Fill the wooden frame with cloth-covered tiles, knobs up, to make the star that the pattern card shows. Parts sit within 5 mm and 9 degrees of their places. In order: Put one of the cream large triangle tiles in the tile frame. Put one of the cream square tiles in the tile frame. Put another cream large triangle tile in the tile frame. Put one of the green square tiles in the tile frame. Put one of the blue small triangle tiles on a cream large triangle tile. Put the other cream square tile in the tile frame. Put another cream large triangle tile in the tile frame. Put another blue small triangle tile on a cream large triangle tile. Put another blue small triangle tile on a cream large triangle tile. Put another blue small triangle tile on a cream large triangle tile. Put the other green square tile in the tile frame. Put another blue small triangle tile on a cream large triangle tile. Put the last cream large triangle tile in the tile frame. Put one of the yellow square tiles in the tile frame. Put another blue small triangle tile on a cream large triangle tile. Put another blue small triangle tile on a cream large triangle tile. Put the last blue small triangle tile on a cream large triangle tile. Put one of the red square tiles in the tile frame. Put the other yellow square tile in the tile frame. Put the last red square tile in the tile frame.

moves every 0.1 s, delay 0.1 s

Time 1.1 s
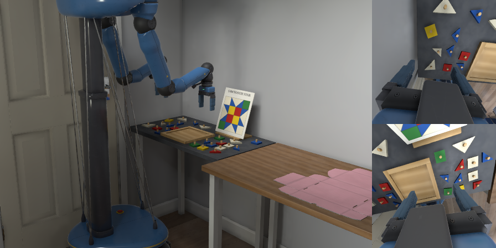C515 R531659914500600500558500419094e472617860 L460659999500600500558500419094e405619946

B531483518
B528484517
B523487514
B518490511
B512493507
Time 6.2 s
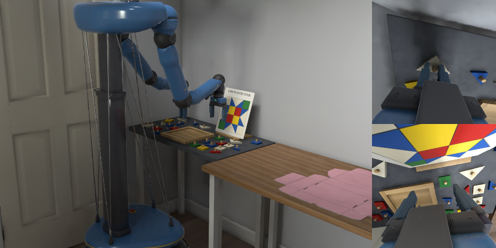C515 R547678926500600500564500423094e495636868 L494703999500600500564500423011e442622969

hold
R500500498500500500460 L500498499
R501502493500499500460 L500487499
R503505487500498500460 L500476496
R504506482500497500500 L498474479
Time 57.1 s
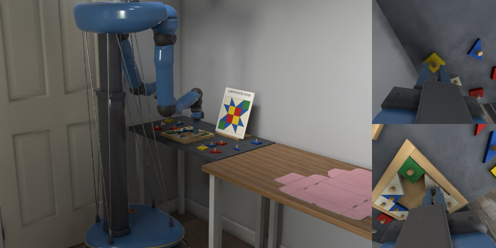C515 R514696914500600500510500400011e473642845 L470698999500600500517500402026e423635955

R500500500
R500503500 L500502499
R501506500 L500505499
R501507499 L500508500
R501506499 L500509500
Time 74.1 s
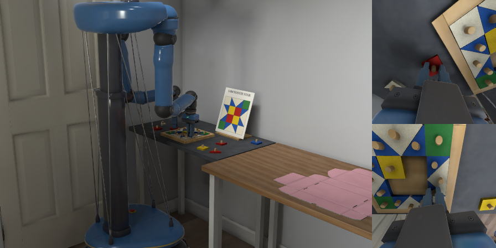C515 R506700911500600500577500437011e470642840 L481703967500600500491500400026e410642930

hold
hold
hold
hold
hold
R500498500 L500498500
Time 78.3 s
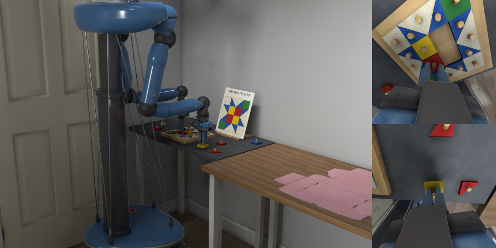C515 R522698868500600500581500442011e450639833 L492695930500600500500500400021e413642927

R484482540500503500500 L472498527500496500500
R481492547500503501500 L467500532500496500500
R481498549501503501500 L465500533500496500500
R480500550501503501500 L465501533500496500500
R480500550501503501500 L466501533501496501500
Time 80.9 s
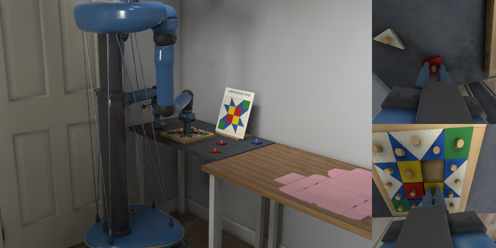C515 R500700920500600500574500433011e473642845 L453703969500600500517500401026e392641917

hold
hold
hold
hold
hold
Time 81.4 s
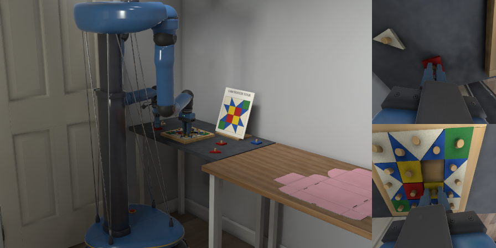C515 R500700920500600500574500433021e473642845 L453703969500600500517500401011e392641917

R500497500 L500497499
R500487500 L501487499
R502478497500500500540 L504477498
R510484485500498500540 L516474489
R519494473500496500540 L530477478
R524499465499495500540 L539487471
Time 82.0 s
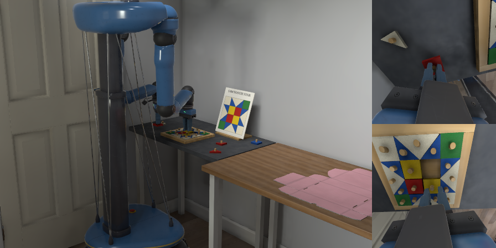C515 R503693916500600501575500434024e471642841 L458693965500600500517500402011e393642920

R526500462499495500540 L543496469
R526498462500495500540 L543500469499499500500
R526495462500495499534 L543500469
R526491462499495499500 L543500469
R526489462499495499500 L544500469
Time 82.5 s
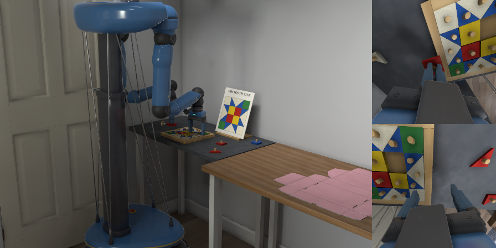C515 R516692897500600501581501441089e465642836 L479691950500600500518500402011e403642926

R527488461499495500500 L544500469
R527487461499495500500 L543500469
R526488463500495499500 L542502470
R524489466500495499500 L539504473500499500500
R520490473499495499500 L526509483
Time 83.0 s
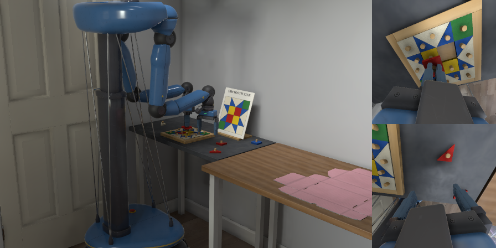C515 R530686876500600501586501449094e462642838 L503692933500600500518500402011e423640928

R514493481499496499500 L511514493
R507497490 L502511498
R502499497
R500499499499500500500
hold
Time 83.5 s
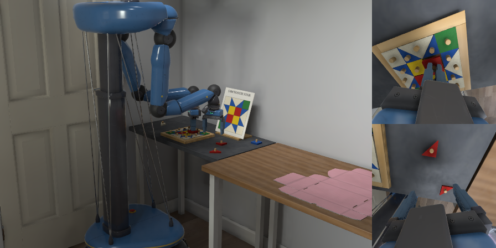C515 R537683867500600501589500454094e463642841 L510696928500600500519500402011e430638927

L501500500
hold
L500503500
L500506500
L500507500
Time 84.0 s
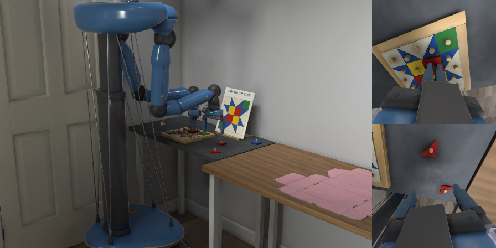C515 R537683867500600500589500454094e463642841 L510697928500600500519500402011e430638927

L500506500
L500504500
L500502500500501500510
hold
hold
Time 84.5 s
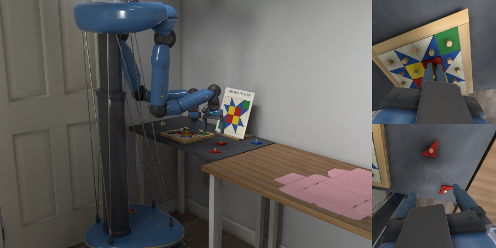C515 R537683867500600500589500454094e463642841 L510700928499600500518500402011e430638927

hold
L500498500
L500487501500500499500
L497478502500502498540
L483484507500508496540
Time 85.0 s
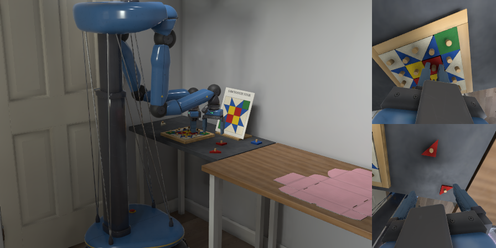C515 R537683867500600500589500454094e463642841 L510697928500600500518500402021e430638927

L469494513501513494540
L461496518501515492540
L457493519500515491531
L456487519499515491500
L457482519499515492500
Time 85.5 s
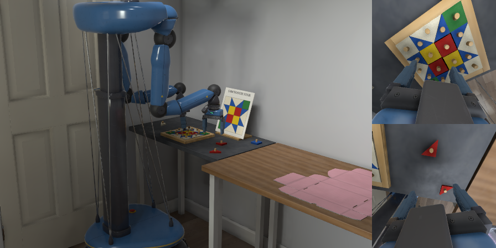C515 R537683867500600500589500454094e463642841 L494691936513599499496500400092e407642927

R500500500 L457480518499515492500
L457480518499515492500
L458481517498516492500
L461482516498515493500
L469485513498513494500
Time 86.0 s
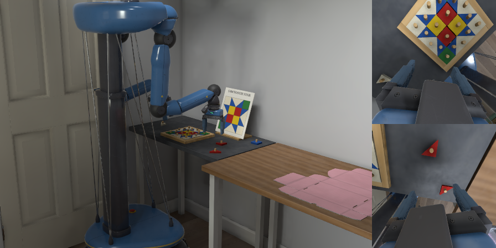C515 R537683867500600500589500454094e463642841 L468679946529595489464500407094e382639913

L479490508498511495500
L489495504499506497500
hold
hold
hold
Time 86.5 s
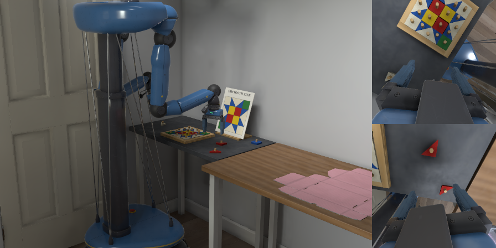C515 R537683867500600500589500454094e463642841 L460676949533593483452501412094e382638908

hold
hold
L500500501
hold
hold
L499500500
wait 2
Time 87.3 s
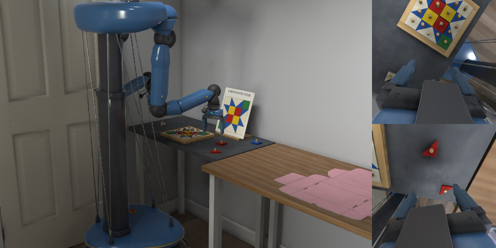C515 R537683867500600500589500454094e463642841 L460676950533593483452501412094e382638908

hold
hold
hold
hold
hold
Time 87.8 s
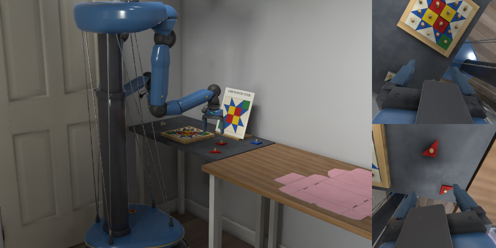C515 R537683867500600500589500454094e463642841 L460676950533593483452501412094e382638908

hold
hold
hold
hold
hold
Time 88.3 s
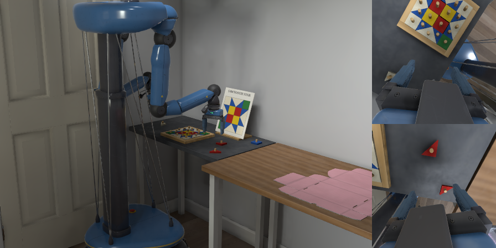C515 R537683867500600500589500454094e463642841 L460676950533593483452501412094e382638908

done
